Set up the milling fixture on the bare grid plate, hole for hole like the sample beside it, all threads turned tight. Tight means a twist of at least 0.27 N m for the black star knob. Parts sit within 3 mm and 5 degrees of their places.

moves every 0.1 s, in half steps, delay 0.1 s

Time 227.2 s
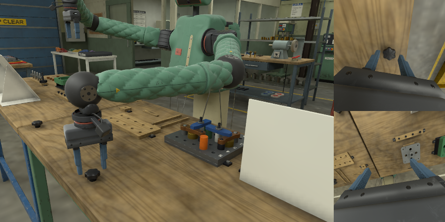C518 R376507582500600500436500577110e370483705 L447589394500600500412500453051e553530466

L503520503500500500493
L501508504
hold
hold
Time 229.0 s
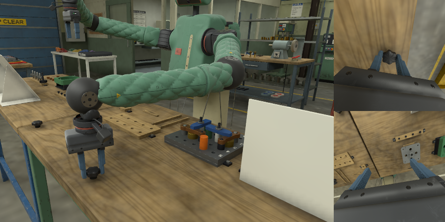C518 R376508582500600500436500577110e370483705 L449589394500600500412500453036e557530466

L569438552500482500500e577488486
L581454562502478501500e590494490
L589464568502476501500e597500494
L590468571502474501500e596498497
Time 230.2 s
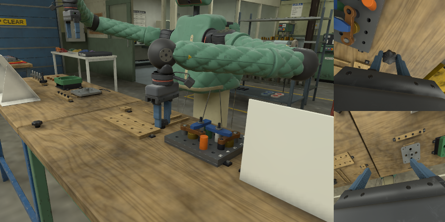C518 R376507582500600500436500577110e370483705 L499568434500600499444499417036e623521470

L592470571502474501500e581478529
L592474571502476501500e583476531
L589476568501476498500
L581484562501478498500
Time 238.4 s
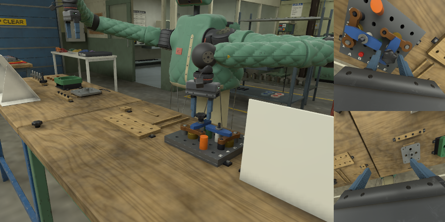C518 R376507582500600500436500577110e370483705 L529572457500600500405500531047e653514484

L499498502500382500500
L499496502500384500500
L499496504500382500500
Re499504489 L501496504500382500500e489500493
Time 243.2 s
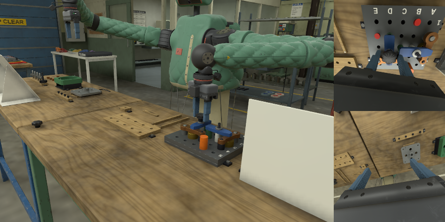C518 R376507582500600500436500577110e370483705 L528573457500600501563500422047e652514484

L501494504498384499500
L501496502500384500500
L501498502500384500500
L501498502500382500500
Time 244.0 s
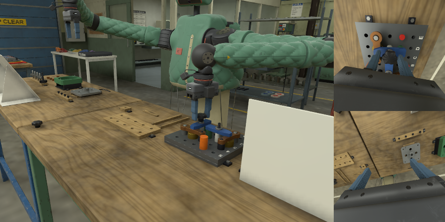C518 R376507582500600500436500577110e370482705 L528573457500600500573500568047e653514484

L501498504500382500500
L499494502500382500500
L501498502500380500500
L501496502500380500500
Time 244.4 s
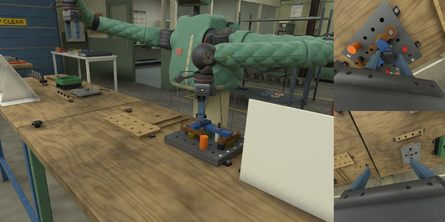C518 R376507582500600500436500577110e370483705 L528573457500600500498500600047e653514484

L501496504500382500500
L499496504500384500500
L499498502500382500500
L499496502500382500500
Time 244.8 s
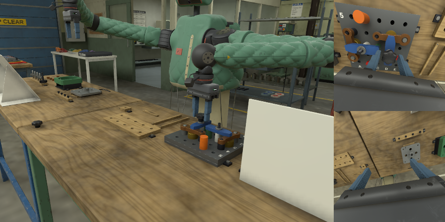C518 R376507582500600500436500577110e370483705 L528573457500600500425500567047e653514484

L501496502500382500500e488502490
L501496502500382500500
L501496502500382500500
L501498504500382500500
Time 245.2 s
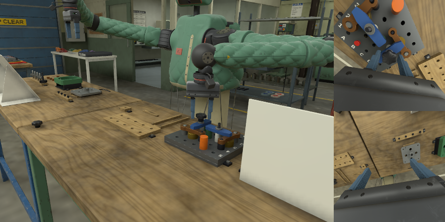C518 R376507582500600500436500577110e370483705 L529573457500600500401500490047e653514484

L499496504500382500500
L499494502500382500500
L501496502500382500500
L501498502500388500500
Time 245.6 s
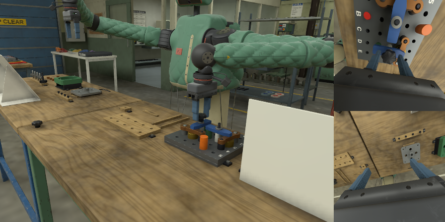C518 R376507582500600500436500577110e370483705 L528573457500600500441500419047e652514484

L501496504500408500500
L501496504498432499500
L501496502498462499500
hold
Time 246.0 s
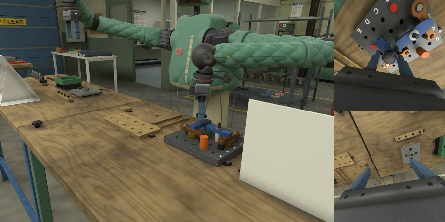C518 R376507582500600500436500577110e370483705 L529573458500600500488500401047e653515484

L499496502
hold
L501496504500504500460
L501496502500522500460
L501496502500548500460
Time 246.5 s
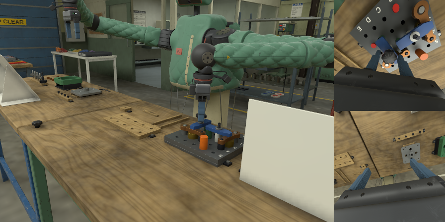C518 R376507582500600500436500577110e370483705 L528573458500600500486500401039e653515484

L499498502500580500490
Re497504487 L499498502500602500490e489500493
L499498502500616500490
L499498502500618500500
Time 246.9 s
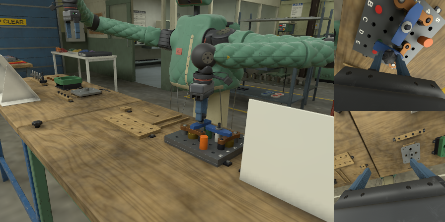C518 R376507582500600500436500577110e370483705 L528573457500600500434500425036e652514484

L501498502500618500500
L499498502500616500500
L499498502500618500500
L499498502500618500500
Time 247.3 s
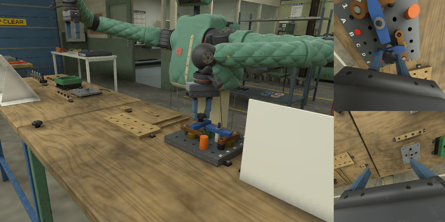C518 R376507582500600500436500577110e370483705 L528573457500600500400500498036e653514484

L499498502500618500500
L499498502500618500500
L499498502500616500500
L499498502500618500500
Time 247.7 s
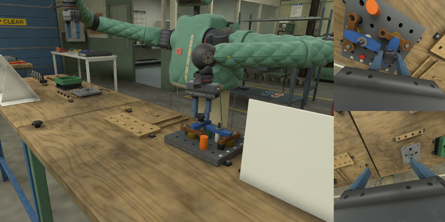C518 R376507582500600500436500577110e370483705 L529573457500600500431500573036e653514484

L499498502500618500500
L499498502500616500500
L499498502500620500500
Re499504489 L499498502500620500500e488500492
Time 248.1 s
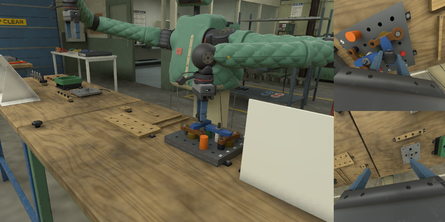C518 R376507582500600500436500577110e370483705 L529573457500600500508500600036e653514484

L499498502500616500500
L499498502500624500500
L499498502500626500500
L499498502500622500500
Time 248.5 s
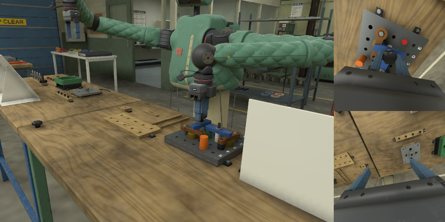C518 R376507582500600500436500577110e370483705 L529573457500600500578500562036e653514484

L499498502500618500500
L499498502500616500500
L499498502500616500500
L499498502500618500500
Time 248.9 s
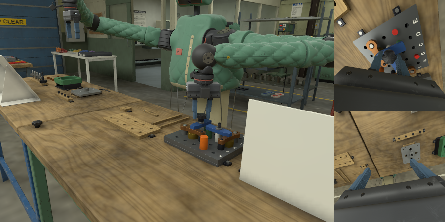C518 R376507582500600500436500577110e370483705 L528573457500600500599500484036e653514484

L499498502500618500500
L499498502500614500511
L499498502500596500500
L499498502500564500500
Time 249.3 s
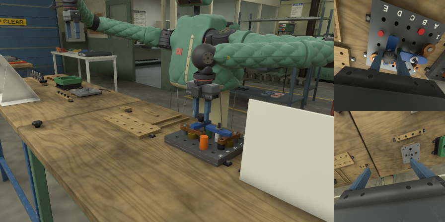C518 R376507582500600500436500577110e370483705 L528573457500600500556500417036e652514484

L501498502500514500500
L501496504500466500500
L501494504500424500500
L501496504500398500500
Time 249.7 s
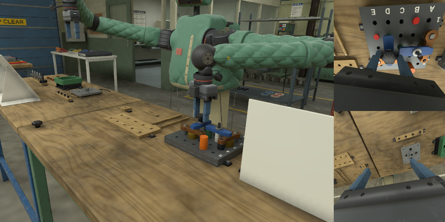C518 R376507582500600500436500577110e370483705 L528573457500600500556500417047e652515484

L501496502500386500500e490502491
L501496502498384499500
L499494502498382499500
L499498504500382500500
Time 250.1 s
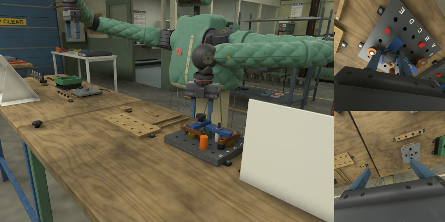C518 R376507582500600500436500577110e370483705 L529573457500600500598500482047e653514484

L499498502500384500500
L501498502500382500500
L501496502500384500500
L501496504500382500500
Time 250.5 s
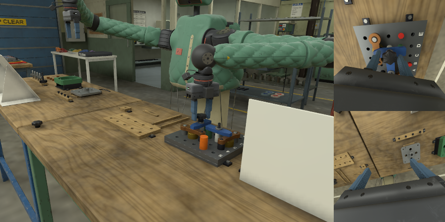C518 R376507582500600500436500577110e370483705 L528573457500600500579500561047e653514484

L501496504500384500500
L499496502500382500500e488502490
L499496502500384500500
L499496502500384500500
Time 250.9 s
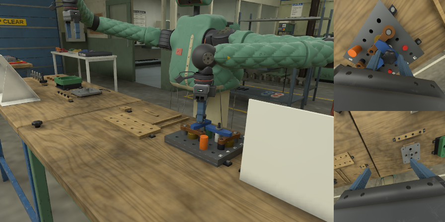C518 R376507582500600500436500577110e370483705 L528573457500600500509500600047e653514484

L501498504500382500500
L501496502500382500500
L501496502500384500500
L501496502500382500500
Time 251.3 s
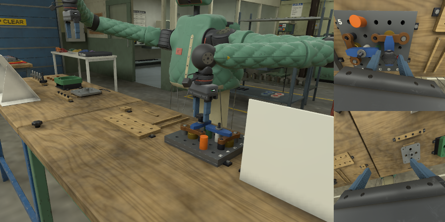C518 R376507582500600500436500577110e370483705 L528573457500600500433500574047e653514484

L501496504500382500500
L499496504500382500500
L499496502500384500500
L501496502500382500500
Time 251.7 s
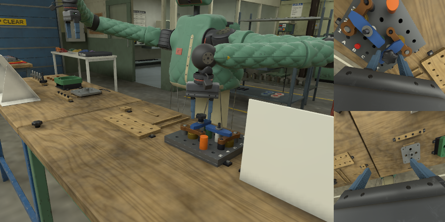C518 R376507582500600500436500577110e370483705 L528573458500600500400500500047e652515484

L501496502500384500500e489500493
L501496502500384500500
L499496502500382500500
L501498504500388500500
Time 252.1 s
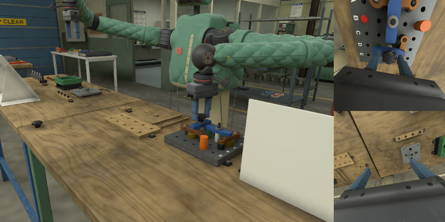C518 R376507582500600500436500577110e370483705 L529573457500600500432500427047e653514484

L499496504500404500500
L501496502498430499500
L501496502498462499500
hold
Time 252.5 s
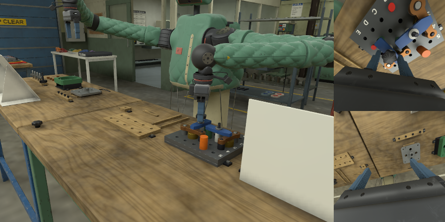C518 R376507582500600500436500577110e370483705 L529573457500600500486500401047e653514484

hold
L499496502500500500500
hold
L499498502500504500460
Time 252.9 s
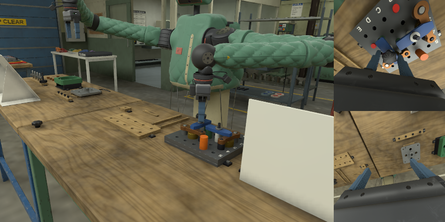C518 R376507582500600500436500577110e370483705 L528573457500600500489500401047e652514484

L501498504500524500460
L501496504500548500460
L501496502500578500490
L501496502500602500490
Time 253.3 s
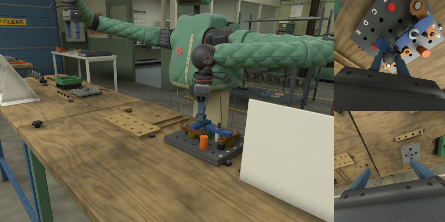C518 R376507582500600500436500577110e370483705 L528573458500600500467500406036e652514484

L501496502500616500490
L501496502500618500500
L501496502500618500500
L499496502500618500500
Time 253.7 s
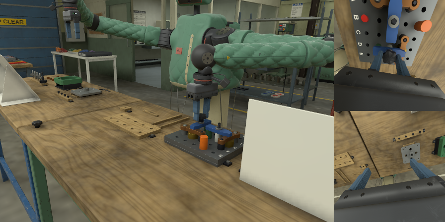C518 R376507582500600500436500577110e370483705 L528573458500600500409500459036e653514484

L499496502500618500500
L499496502500618500500
L499496502500616500500
L499496502500618500500
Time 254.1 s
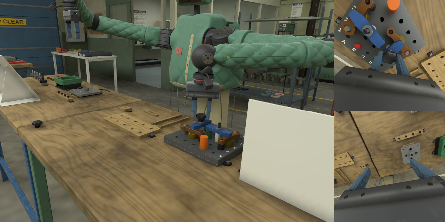C518 R376507582500600500436500577110e370483705 L529573458500600500408500539036e653514484

L499496502500618500500
L499496502500616500500
L499496502500616500500
L499496502500616500500e488502490
